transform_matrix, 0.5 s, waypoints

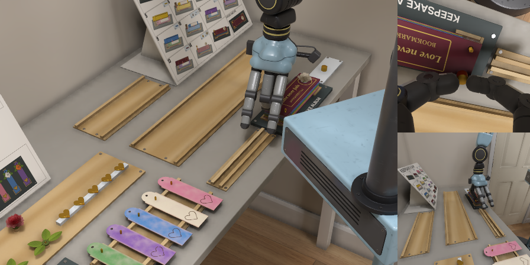R 471 74 51, -3 2 -100, -73 69 4, 8, tips 0 -18 158, 30 118 163, 0 13 160, -30 118 162. Camera -551 719 853, 73 -33 -60, -41 -91 -1
matrix: -0.688 -0.726 -0.027 0.471 -0.726 0.687 0.024 0.074 0.001 0.036 -0.999 0.051; gripper: 0.008; thumb: 0.000 -0.018 0.158; index: 0.030 0.118 0.163; middle: 0.000 0.013 0.160; ring: -0.030 0.118 0.162

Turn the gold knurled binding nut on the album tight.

matrix: -0.951 0.308 0.011 0.472 0.308 0.951 0.035 0.075 0.000 0.037 -0.999 0.050; gripper: 0.000; thumb: 0.000 -0.011 0.155; index: 0.030 0.106 0.171; middle: 0.000 0.003 0.155; ring: -0.030 0.106 0.170
